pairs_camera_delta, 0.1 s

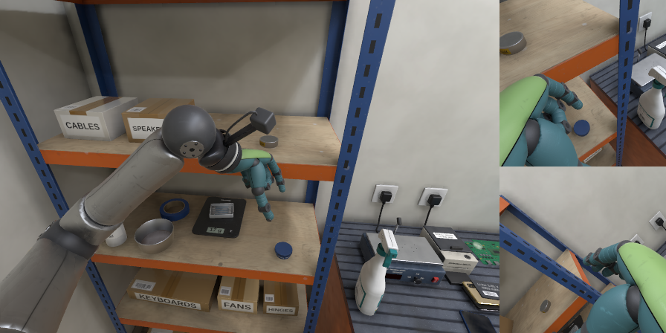R 272 -41 195, -69 -18 70, 72 -25 65, 96, tips 15 -12 123, 21 106 124, 4 106 125, -13 107 122, -28 104 102. L 50 63 471, 43 85 31, -36 48 -80, 52, tips 15 -1 124, 15 -92 126, 6 -44 74, -10 -40 65, -21 -40 59. Camera 630, 0 -87 -49

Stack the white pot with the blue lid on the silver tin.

R: position x=+0 y=+0 z=+0 | L: position x=+8 y=+45 z=+29 rotation rx=-0.5 ry=-1.6 rz=-0.3 grip=+1 thumb thumb_x=+0 thumb_y=+0 thumb_z=+0 index index_x=+0 index_y=+0 index_z=+0 middle middle_x=+0 middle_y=+0 middle_z=-1 ring ring_x=+0 ring_y=+0 ring_z=+0 little little_x=+0 little_y=+1 little_z=+1
